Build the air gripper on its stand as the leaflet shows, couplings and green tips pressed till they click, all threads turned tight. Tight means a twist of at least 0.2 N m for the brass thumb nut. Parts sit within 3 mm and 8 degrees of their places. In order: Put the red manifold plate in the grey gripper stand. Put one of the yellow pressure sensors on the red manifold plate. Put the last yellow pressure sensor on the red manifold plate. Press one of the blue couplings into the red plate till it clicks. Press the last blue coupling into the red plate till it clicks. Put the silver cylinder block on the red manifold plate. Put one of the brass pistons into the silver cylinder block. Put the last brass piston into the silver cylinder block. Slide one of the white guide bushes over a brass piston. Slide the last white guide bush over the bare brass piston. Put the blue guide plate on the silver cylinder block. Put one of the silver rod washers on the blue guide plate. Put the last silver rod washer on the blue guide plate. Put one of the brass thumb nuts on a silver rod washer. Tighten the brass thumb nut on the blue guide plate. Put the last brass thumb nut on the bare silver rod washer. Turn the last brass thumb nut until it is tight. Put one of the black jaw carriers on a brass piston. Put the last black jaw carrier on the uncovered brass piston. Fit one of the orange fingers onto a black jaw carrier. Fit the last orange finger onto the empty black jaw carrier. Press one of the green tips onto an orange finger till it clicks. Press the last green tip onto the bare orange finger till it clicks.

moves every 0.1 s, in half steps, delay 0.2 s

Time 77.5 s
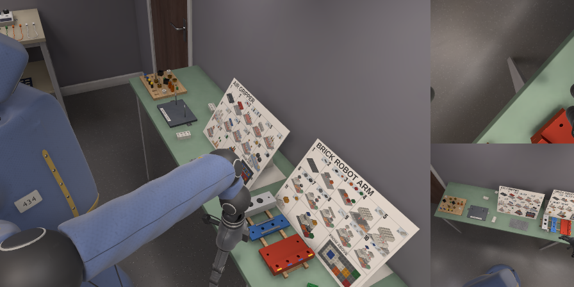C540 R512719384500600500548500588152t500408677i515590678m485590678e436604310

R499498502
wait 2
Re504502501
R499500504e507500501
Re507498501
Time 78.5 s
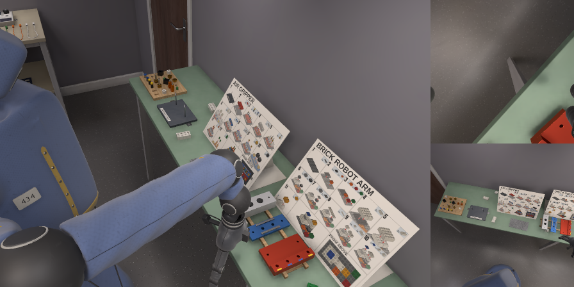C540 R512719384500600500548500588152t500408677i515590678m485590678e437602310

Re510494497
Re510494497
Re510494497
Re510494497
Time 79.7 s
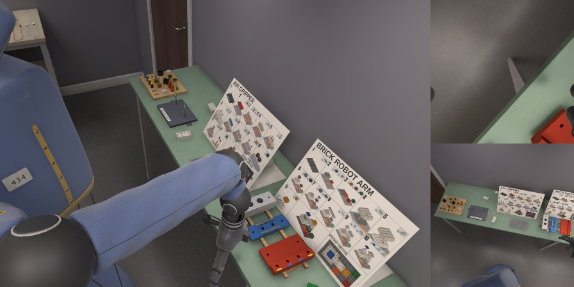C540 R512719384499600500548500588152t500408677i515590678m485590678e443594309

Re511490499
Re511490499
Re510488500
Re510490500
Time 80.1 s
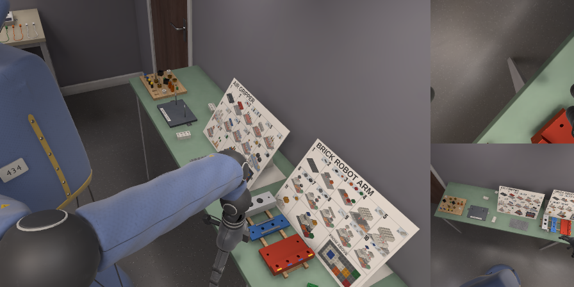C540 R512719384499600500548500588152t500408677i515590678m485590678e445591309

Re510490500
Re510488500
Re510490500
Re510490500
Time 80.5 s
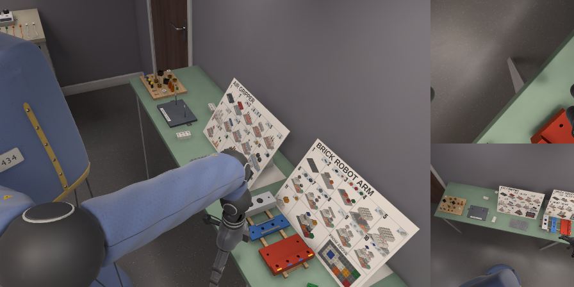C540 R512719384499600500548500588152t500408677i515590678m485590678e447587310

Re509488502
Re509492502
Re509492502
Re509490502
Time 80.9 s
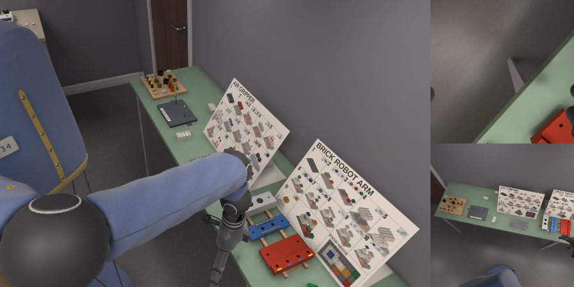C540 R512719384499600500548500588152t500408677i515590678m485590678e449584310

Re509490502
Re509490505
Re509488505
Re508490503
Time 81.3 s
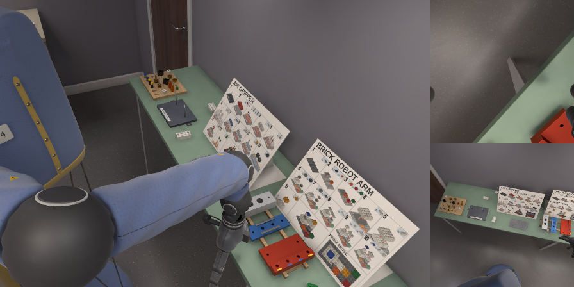C540 R512719384499600500548500588152t500408677i515590678m485590678e451581311

Re508490503
R500496503e506492505
Re505494504
Re504494501
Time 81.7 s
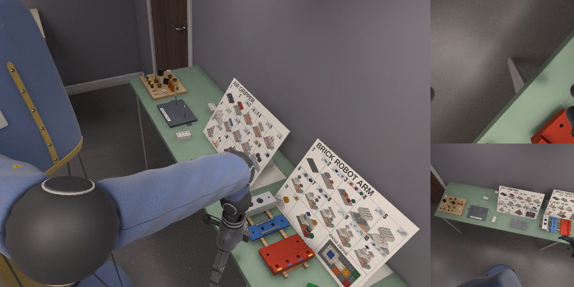C540 R512719384499600500548500588152t500408677i515590678m485590678e452578312

Re505492504
Re505496504
hold
Re503498502
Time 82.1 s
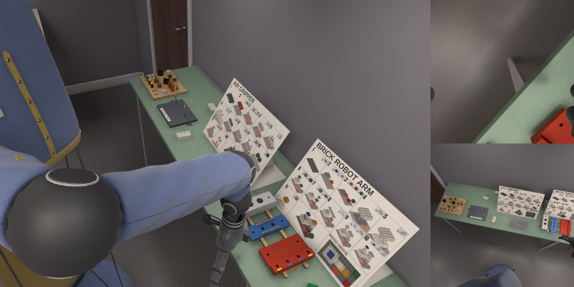C540 R512719384499600500548500588152t500408677i515590678m485590678e453576312

hold
R500494503e502494501
Re502500501
hold
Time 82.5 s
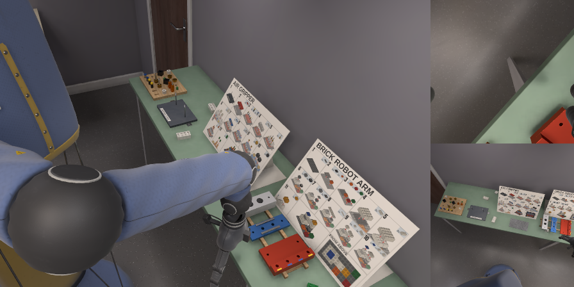C540 R512719384499600500548500588152t500408677i515590678m485590678e453575313

R498496503
hold
hold
hold
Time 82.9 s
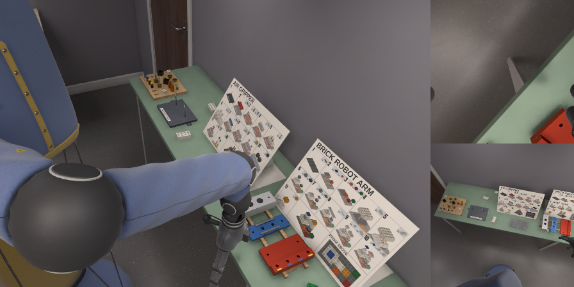C540 R512719384500600500548500588152t500408677i515590678m485590678e453574313

R499498502
R500498497 B500501501
R498498493500502500500 B499501502
R497498488 B498502504
R494496482500502500500 B498503506
R493496477 B498504507
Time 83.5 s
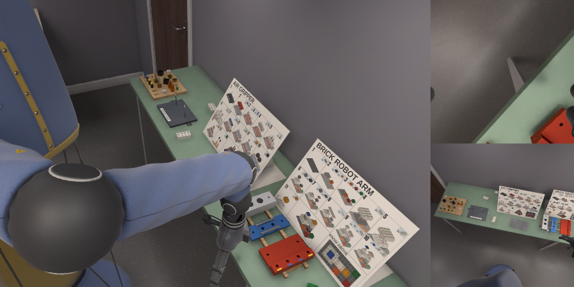C540 R512719384500600500548500588152t500408677i515590678m485590678e453575313

R495498471498504499500 B497504508
R494498465498506499500 B496505510
R491496460500506500500e485496473 B496506511
R489496456500504500500 B496507512
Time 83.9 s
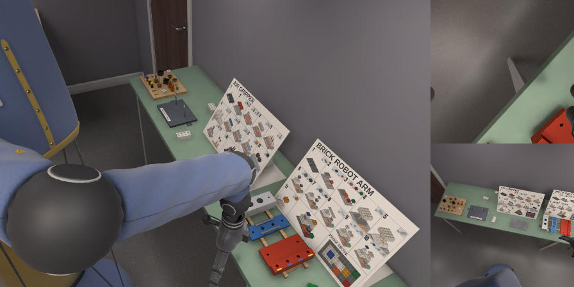C540 R512719383500600500548500588152t500408677i515590678m485590678e453574312

R490498451500504500500 B495507514
R488500447499506502500 B494508515
R486496443499508502500 B494508516
R487496439500508500500e472496455 B494509517
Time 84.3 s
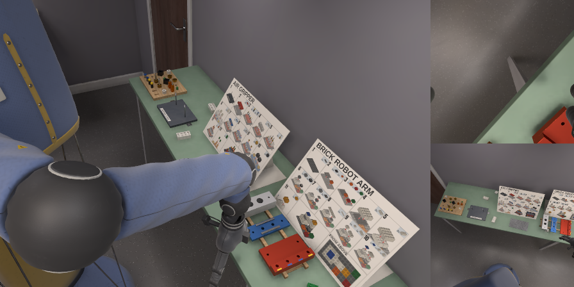C540 R511719383500600500548500588152t500408677i515590678m485590678e454573313

R486498433500508500500e470494454 B493510518
R485498432500508500500e470500454 B493510519
R484496429500508500500e467502448 B493510520
R484496424500508500500e464500446 B492511521
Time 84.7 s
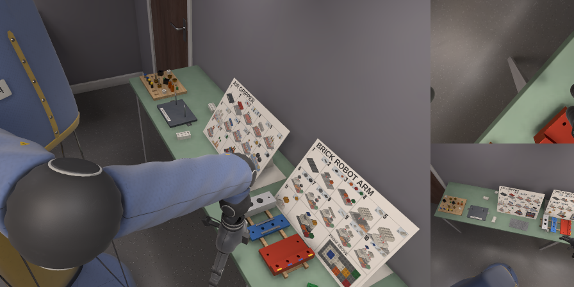C540 R511719382500600500549500587152t500408677i515590678m485590678e453572313

R483498421500510500500e464498449 B492511522
R482498420497510500500 B492512523
R480496418497508500500 B492512523
R481496417500510500500 B491512523
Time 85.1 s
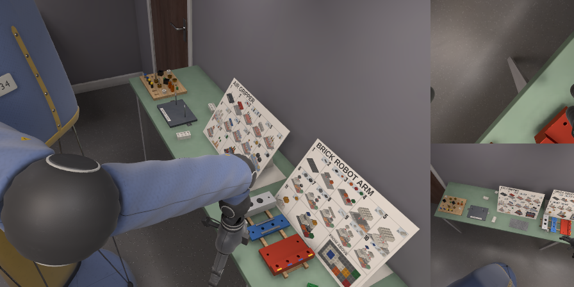C540 R511719382500600501549500587152t500408677i515590678m485590678e453570314

R483496415500510500500e456498440 B491512524
R479498410500510500500e458494447 B491513525
R480498413500510500500 B491513524
R480498413500510500500 B491513524
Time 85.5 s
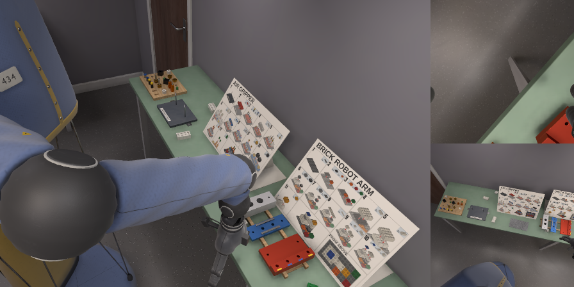C540 R511719382500600500549500587152t500408677i515590678m485590678e451569316

R481496411497510500500 B491513525
R481498411497510500500e457498448 B491513525
R481498414500510500500e457494451 B491512524
R480496413500510500500 B491512524
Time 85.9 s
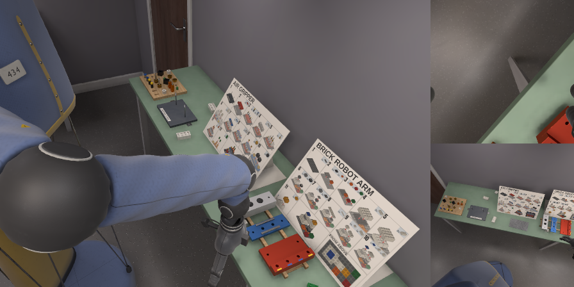C540 R511719381500600500549500587152t500408677i515590678m485590678e449569318

R478496414500510500500 B491512523
R480496418500510500500 B492512523
R482498420499510502500e461504456 B492512523
R483498421497510500500e462498460 B492512522
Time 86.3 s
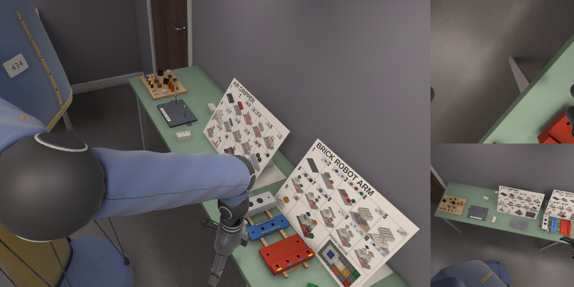C540 R510719380500600501549499587152t500408677i515590678m485590678e446568319

R482496425498510499500e459500458 B492511521
R480496428500508500500e459504458 B492511520
R483496428500508500500e461506459 B493511520
R485496432498508499500e466504466 B493510519
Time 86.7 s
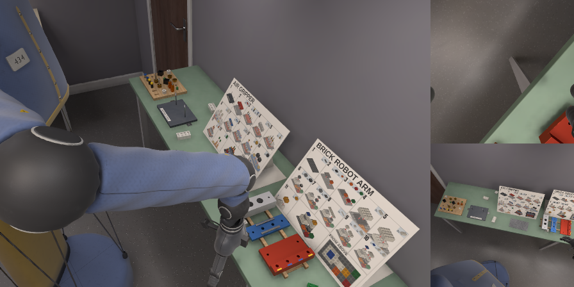C540 R510719380500600500550500587152t500408677i515590678m485590678e444568322

R484498436497508500500 B493509518
R485498442499506502500 B494508516
R488496447500506500500 B495508515
R487496449500506500500 B495508514
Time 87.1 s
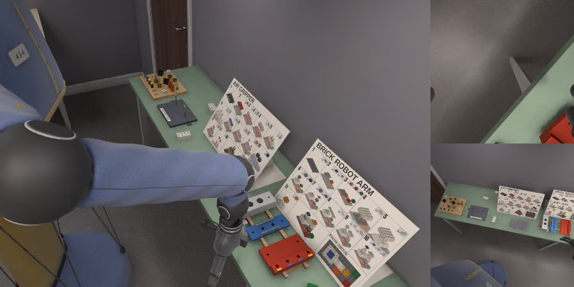C540 R509719380500600500550500587152t500408677i515590678m485590678e441568325

R488496457500506500500e479500481 B495507513
R490496461 B496506512
R490496464498504499500 B496505510
R491498470 B497504508
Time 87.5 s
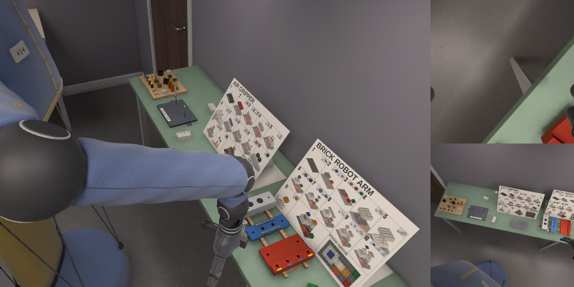C540 R510719380500600501550500587152t500408677i515590678m485590678e440568327

R491496475500504500500 B497504508
R493496479 B498503506
R496496486 B498502504
R496496492 B499502503
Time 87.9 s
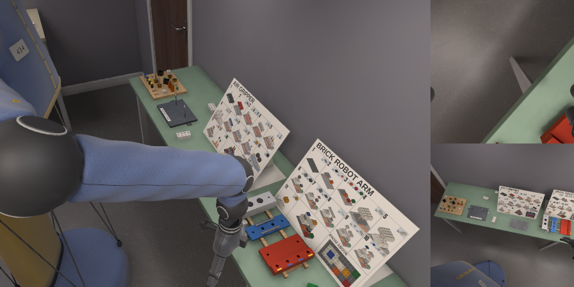C540 R509719380500600500550500587152t500408677i515590678m485590678e438568327

R497496498
R510496520500498500500
R513498526500496500500 B500501501
R505498509 B500501503
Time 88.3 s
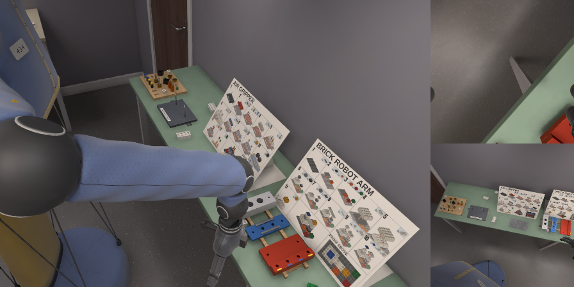C540 R510719380500600500549500587152t500408677i515590678m485590678e439569329

R495496491 B500502504
R489496481500502500500 B500503505
R486496476500504500500e489500489 B500504507
R487496472498504499500 B500505508
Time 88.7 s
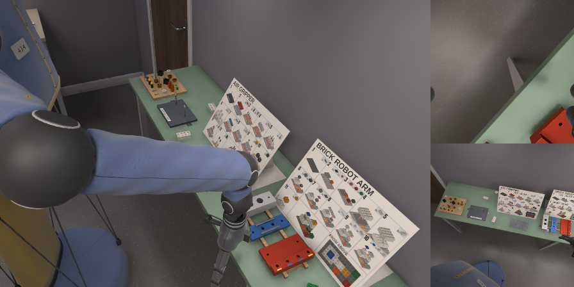C540 R512719383499600500547500588152t500408677i515590678m485590678e440569331

R486496469498504499500 B500505509
R484498465500504500500 B500506510
R483496456500504500500 B500507511
R481496452500506500500 B501508512
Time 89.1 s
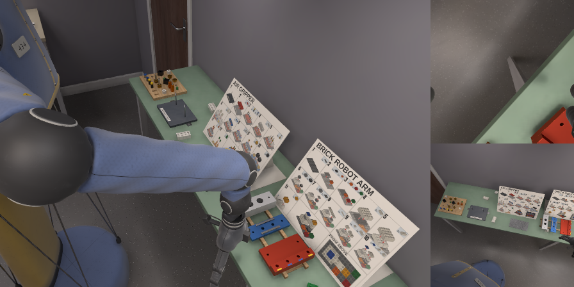C540 R512719384500600500548500588152t500408677i515590678m485590678e440569332

R478496450500506500500e471502475 B501508514
R478498447500506500500 B500508514
R476496443500506500500 B500509515
R471496437497506500500 B500510517
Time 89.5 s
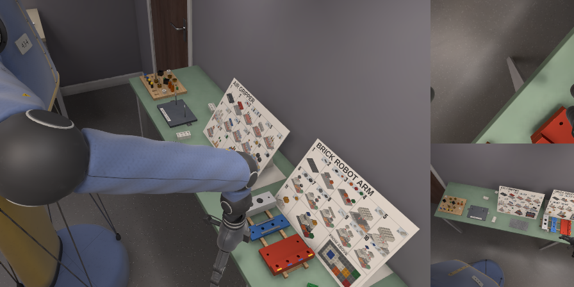C540 R512719384500600501548500588152t500408677i515590678m485590678e438569333

R472496435497506500500 B500511518
R473496433500508500500e459508468 B500511518
R473496428500508500500 B501512519
R471496427498508499500 B501512519
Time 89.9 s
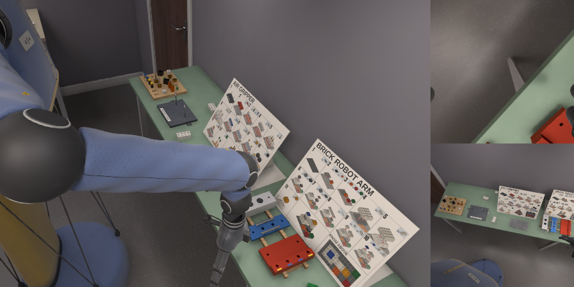C540 R511719384499600500548500588152t500408677i515590678m485590678e435571335

R470498425498508499500 B500512520
R467496418500508500500 B500513522
R466496420499508502500e448514462 B500513521
R467496418499508502500e449514465 B500513522
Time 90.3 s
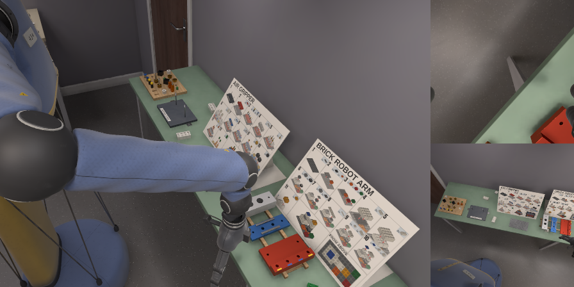C540 R512719384500600500548500588152t500408677i515590678m485590678e431575338

R466496417497510500500e446518465 B500513522
R466498414498510499500e438530462 B501514523
R466494414500510500500 B501514523
R467496413500510500500 B500514523
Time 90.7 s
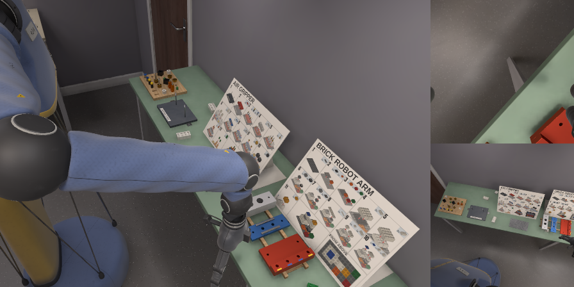C540 R512719384500600500548500588152t500408677i515590678m485590678e426580341

R464498413497508500500 B500514523
R464496413497508500500 B500514523
R466496414500510500500 B500514523
R467496416500510500500e444536474 B500514523
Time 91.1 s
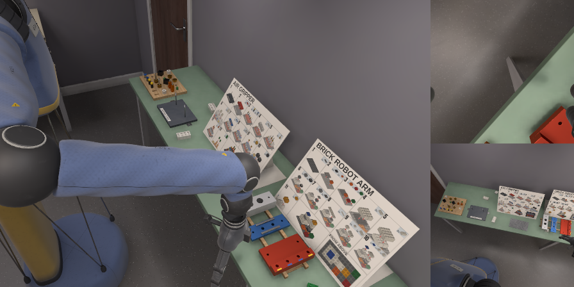C540 R512719384500600500547500588152t500408677i515590678m485590678e420588346

R466498414497510500500e443540476 B501514523
R466498417497508500500e446536478 B501513522
R466498417499508502500e449530480 B500513522
R467498416500510500500e451530482 B500514522
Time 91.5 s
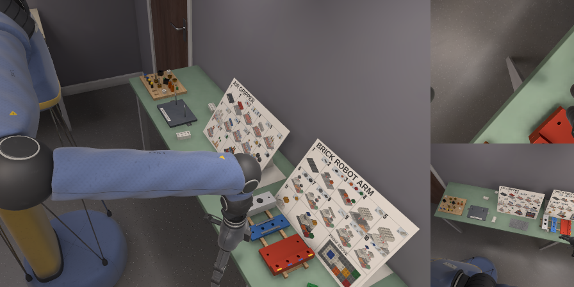C540 R512719385500600501548499588152t500408677i515590678m485590678e415598352

R468496421498508499500e457524484 B500513521
R465496424497508500500e463516486 B500512521
R468496424497508500500e464514487 B500512521
R473498428497508500500e472518491 B501512519
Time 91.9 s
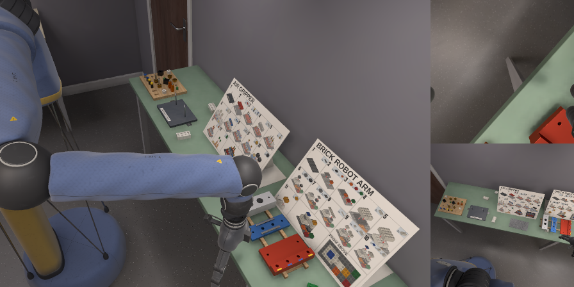C540 R512719385500600501547499588152t500408677i515590678m485590678e411604359

R472498429499508502500 B501512519
R472496435500508500500 B500511518
R473496433498506499500 B500510517
R474498436498506499500e476508491 B500510516
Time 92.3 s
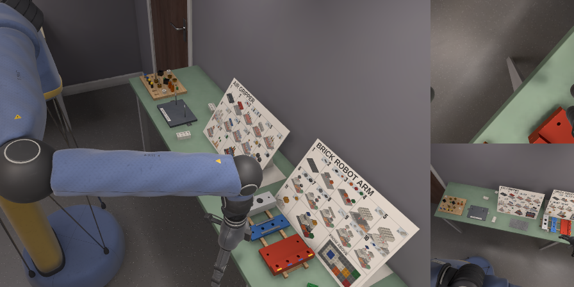C540 R513719385499600501547500588152t500408677i515590678m485590678e409608366

R475498442500506500500e482510494 B500510516
R476496446499506502500e485508496 B500509515
R481496452497506500500 B500508513
R483498456498506499500 B500507512
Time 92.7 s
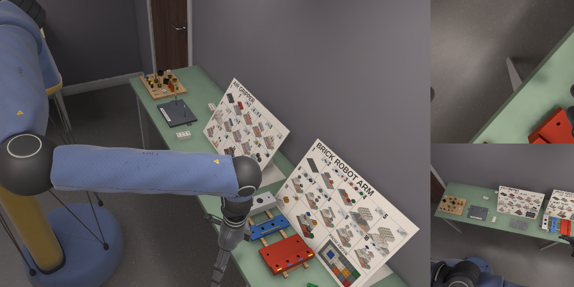C540 R512719385500600501547499588152t500408677i515590678m485590678e408610372

R481498460500504500500 B501507512
R483496464500504500500 B501506510
R486496469 B500505509
R487498472498502499500e496506499 B500505508
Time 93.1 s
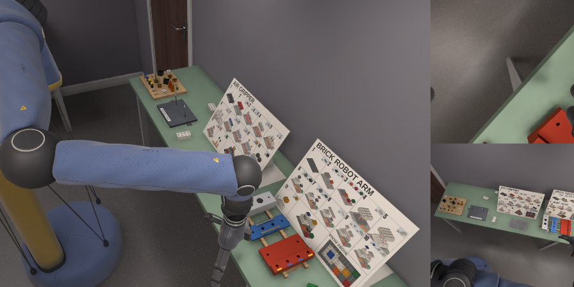C540 R513719386500600501547500588152t500408677i515590678m485590678e407610377

R489496476500502500500e499508502 B500504506
R491496483500502500500 B500503505
R494496488500502500500 B500502504
R495498493 B500502503
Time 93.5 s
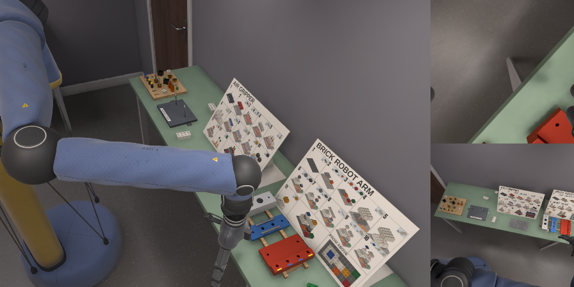C540 R513719385500600501547500588152t500408677i515590678m485590678e407611379

R495498496
hold
hold
R499494502t500501500i500499500m500499500
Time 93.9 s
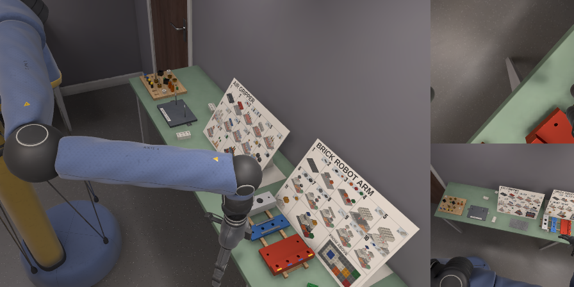C540 R513719386500600500547500588152t500408677i515590678m485590678e407611380

R508488503500494500500t500509500i500491500m500491500e525480507
R517482508500488500500t500512500i500488500m500488500e537456508
R533484516498478499500t500511500i500489500m500489500e554436515
R548490520498470499500t500509499i500490499m500490499e576432527
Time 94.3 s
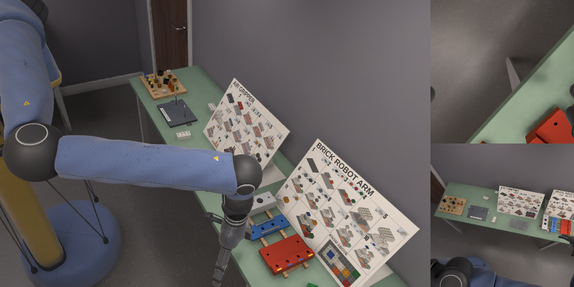C540 R514718386500600501544500590149t500413677i515585679m485585679e409606380

R563496524500466500500t500507500i500489500m500489500e592436542
R569500526500466500500t500506500i500489500m500489500e594446551
R570504527498466499500t500506500i500495500m500495500e595462557
R570506527500466497500t500507500i500496500m500496500
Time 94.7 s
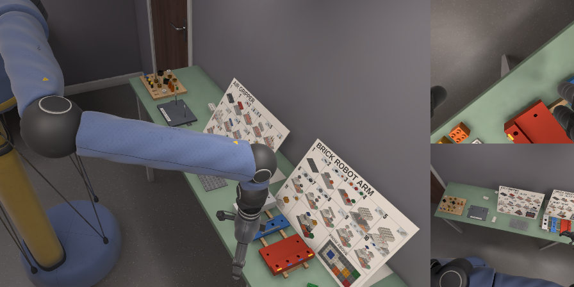C540 R526717390499600500523500597123t500425677i515571678m485571678e426593387

R572506528500466497500t500503501i500495500m500495500
R570508527498466499500t500498500i500499500m500499500
R569510526498466499500t500502500
R569512526500464497500t500512500i500492500m500492500
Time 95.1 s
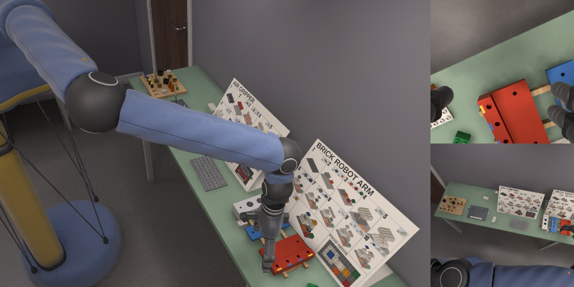C540 R543719396500600500496499600111t500431677i515565678m485565678e444589400

R560514521500466497500t500503500i500501500m500501500
R551516520498466499500
R533516513498474499500t500496499
R518514509500482497500t500498499
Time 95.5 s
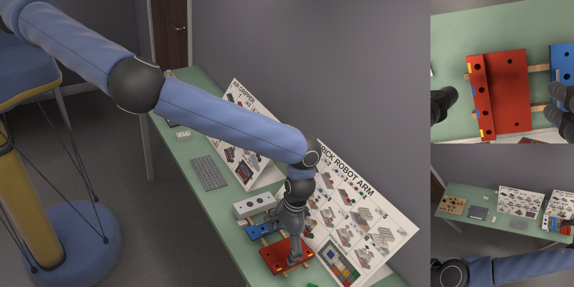C540 R558723400499600501470499595103t500436677i515562678m485562678e459589416

R505506504500490497500
R497500500
hold
hold
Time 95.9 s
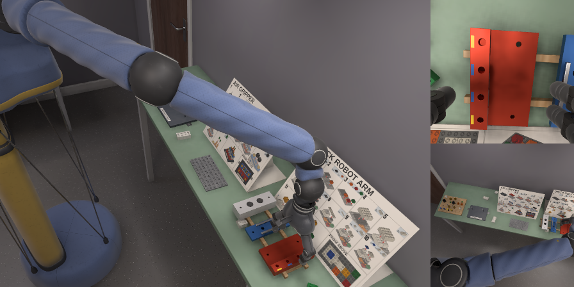C540 R562726402500600500458499591110t500433677i515565678m485565678e462590420

R492508501498502499500
R487522500
R490520500500502500500
R493510499
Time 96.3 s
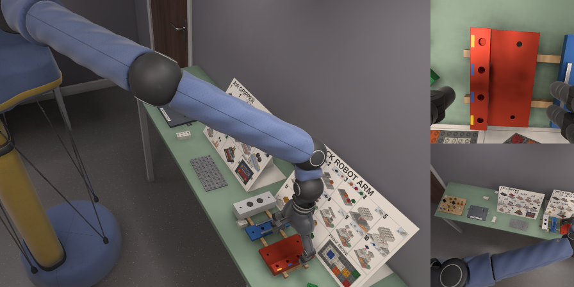C540 R562728402500600500459500591110t500433677i515565678m485565678e462591420

R496504502
R494506501
R494516501
R496526502
